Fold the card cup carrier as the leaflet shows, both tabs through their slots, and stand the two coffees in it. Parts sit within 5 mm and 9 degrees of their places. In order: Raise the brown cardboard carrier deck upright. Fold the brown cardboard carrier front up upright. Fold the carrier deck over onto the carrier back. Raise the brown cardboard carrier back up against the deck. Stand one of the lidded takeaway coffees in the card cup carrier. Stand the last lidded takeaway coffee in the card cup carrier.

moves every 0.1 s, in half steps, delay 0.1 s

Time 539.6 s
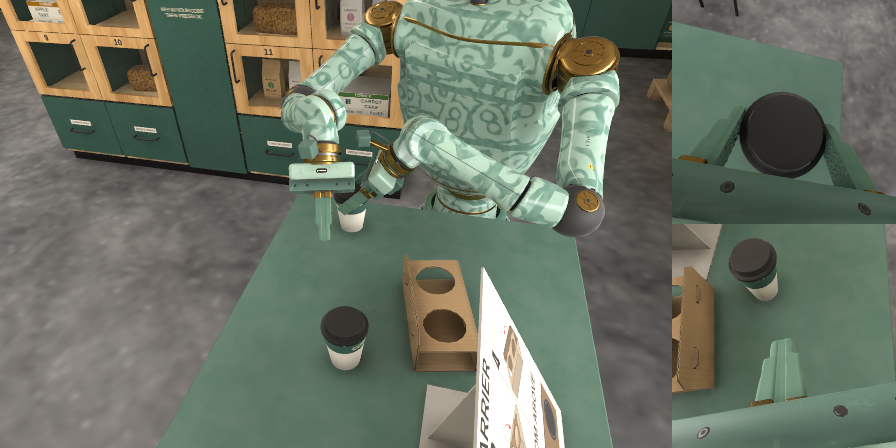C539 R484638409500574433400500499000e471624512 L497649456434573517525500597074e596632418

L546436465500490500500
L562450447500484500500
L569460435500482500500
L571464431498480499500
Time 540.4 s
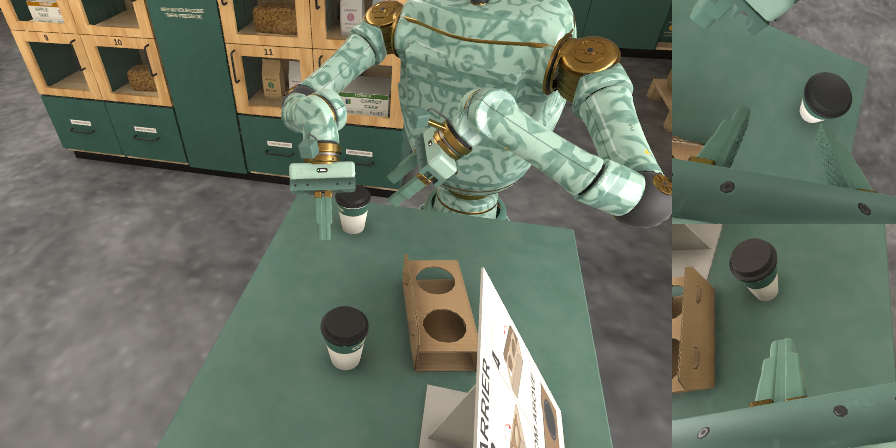C539 R484638409500574433400500499000e471624512 L517633438431573504506500600065e617622411

hold
L500500504500502500540
L486510522500508500500
L474522542500514500500
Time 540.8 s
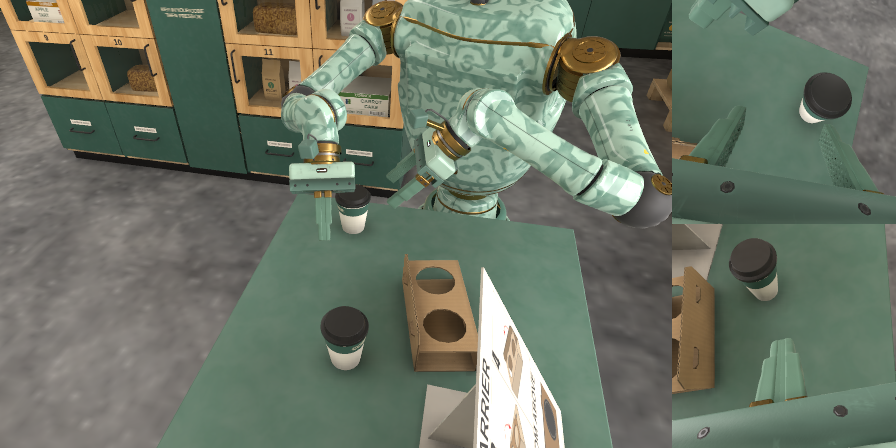C539 R484638409500574433400500499000e471624512 L515634439432573506509500600104e615622411

L468526551500516500500
L467524550499516502500
L467524550499516502500
L468526548500516500500
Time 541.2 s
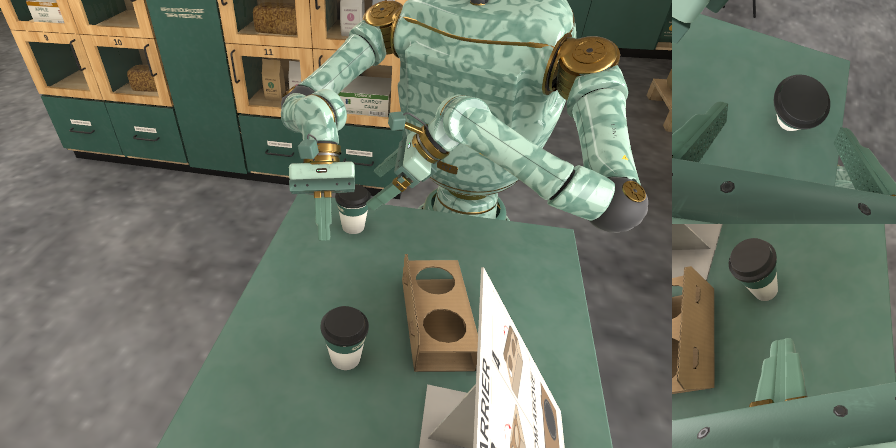C539 R484638409500574433400500499000e471624512 L508640450433573514521500598105e606626414

L464534534
L461540521
L467538512
L474528507
